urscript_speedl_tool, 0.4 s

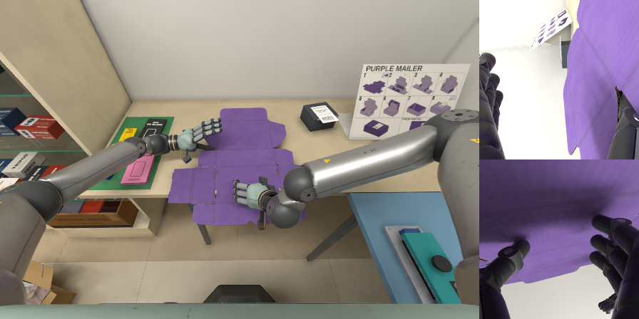R 37 565 347, -27 68 68, -96 -18 -21, 67, tips 0 -42 145, 23 43 146, 0 43 146, -23 43 146. L -82 505 526, 99 3 16, -5 99 14, 126, tips 0 76 144, 23 -74 147, 0 -74 147, -23 -74 147. Base. Head 0 50. Camera 592, 0 77 64, 100 0 0

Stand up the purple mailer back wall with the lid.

speedl(in_tool([0.005, -0.004, 0.008, 0.00, -0.02, -0.01]), a=5) # right
rq_move(110) # right
set_thumb([0.000, -0.006, 0.000]) # right
set_index([0.000, 0.000, 0.000]) # right
set_middle([0.000, 0.000, 0.000]) # right
set_ring([0.000, 0.000, 0.000]) # right
speedl(in_tool([0.027, -0.137, -0.046, 0.28, 0.20, -0.31]), a=5) # left
rq_move(0) # left
set_thumb([0.000, -0.003, 0.003]) # left
set_index([0.000, 0.000, 0.000]) # left
set_middle([0.000, 0.000, 0.000]) # left
set_ring([0.000, 0.000, 0.000]) # left
set_base([0.000, 0.000, -0.002])
set_head([0.00, 0.00])
